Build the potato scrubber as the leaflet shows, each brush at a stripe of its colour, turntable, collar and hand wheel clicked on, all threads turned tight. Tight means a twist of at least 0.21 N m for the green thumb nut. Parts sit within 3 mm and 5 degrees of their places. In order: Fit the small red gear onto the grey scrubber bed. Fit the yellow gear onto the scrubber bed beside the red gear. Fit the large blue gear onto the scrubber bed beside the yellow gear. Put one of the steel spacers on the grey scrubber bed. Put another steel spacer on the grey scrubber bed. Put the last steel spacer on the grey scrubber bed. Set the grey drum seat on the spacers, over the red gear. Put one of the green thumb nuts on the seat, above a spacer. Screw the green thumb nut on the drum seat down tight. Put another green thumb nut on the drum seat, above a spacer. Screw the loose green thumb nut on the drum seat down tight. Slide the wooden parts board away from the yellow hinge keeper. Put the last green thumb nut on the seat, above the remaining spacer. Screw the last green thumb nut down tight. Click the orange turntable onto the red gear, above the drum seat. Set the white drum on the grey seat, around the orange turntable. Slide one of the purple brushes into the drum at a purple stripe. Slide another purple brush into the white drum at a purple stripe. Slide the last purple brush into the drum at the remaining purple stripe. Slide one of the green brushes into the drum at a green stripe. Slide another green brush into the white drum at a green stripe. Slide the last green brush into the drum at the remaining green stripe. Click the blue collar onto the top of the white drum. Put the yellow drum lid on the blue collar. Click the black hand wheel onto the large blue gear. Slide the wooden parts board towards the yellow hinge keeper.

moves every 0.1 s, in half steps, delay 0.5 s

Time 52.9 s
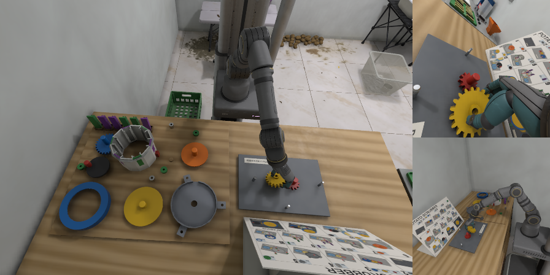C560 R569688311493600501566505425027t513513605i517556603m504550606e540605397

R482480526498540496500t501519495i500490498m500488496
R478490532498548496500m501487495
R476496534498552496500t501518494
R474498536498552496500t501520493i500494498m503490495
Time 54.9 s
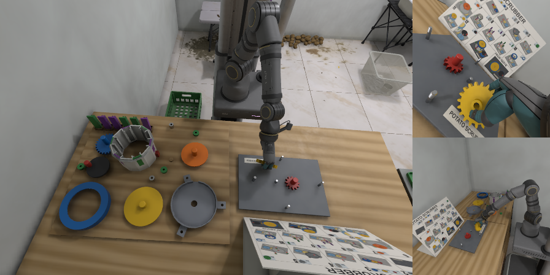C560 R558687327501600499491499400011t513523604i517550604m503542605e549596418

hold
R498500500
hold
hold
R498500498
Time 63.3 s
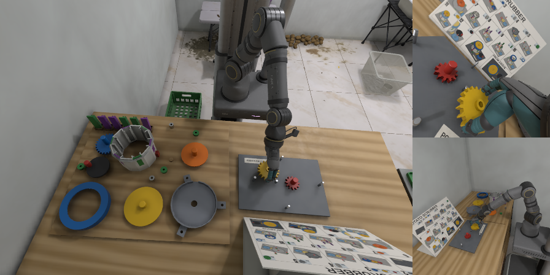C560 R562684318500600499482499402064t513501605i517576606m504578605e556599411

hold
R498500500
hold
hold
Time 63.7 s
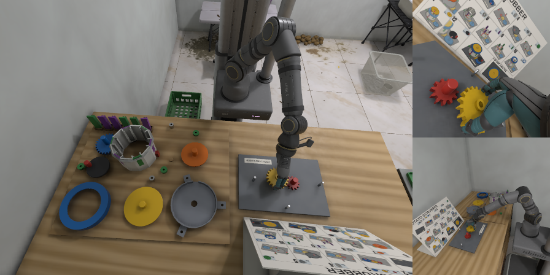C560 R568686312500600499472499404064t513501605i517576606m504578605e562603407

hold
hold
R496498500
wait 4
R498502500500502500500
R498506500
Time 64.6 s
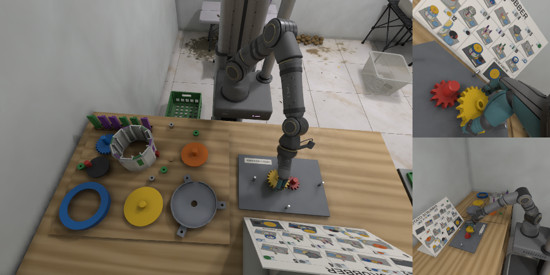C560 R568687311500600498472498404064t513501605i517576606m504578605e563604407

R498510500
R498510500500502500500
R498512500
R498512500
R498514500
R498514500
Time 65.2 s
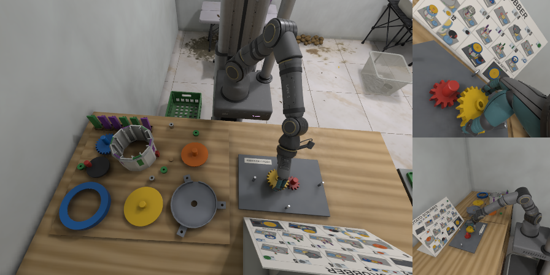C560 R568687312500600498471498404064t513501605i517576606m504578605e563604407

R498512500
R498512500
R498512500
R498512500
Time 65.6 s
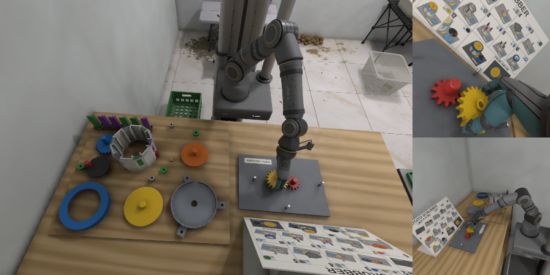C560 R568689312500600498470498405064t513501605i517576606m504578605e564604406

R498510500
hold
hold
hold
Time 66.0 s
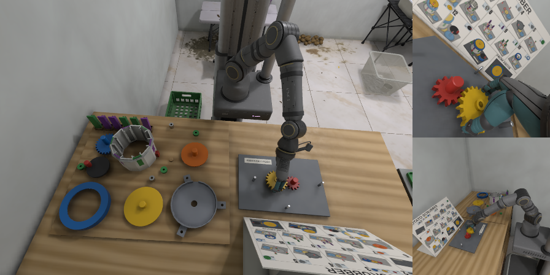C560 R568691312499600498470498405064t513501605i517576606m504578605e565605405

R498502500m499491499
Rt500516500i500492500m499497500
Rt500498500i500506500m499507500
Rt500486497i500515497m499514498
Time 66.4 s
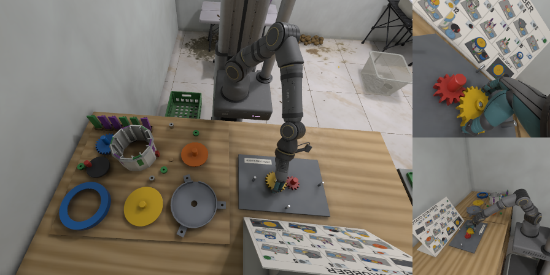C560 R568693312500600498470498405064t513501605i517576606m504578605e565606405

Rt500484496i500516496m500514498
Rt500483495i500514495
Rt500491497i500505498m500504499
Rt500498499
Ri500498501
Rt500502501
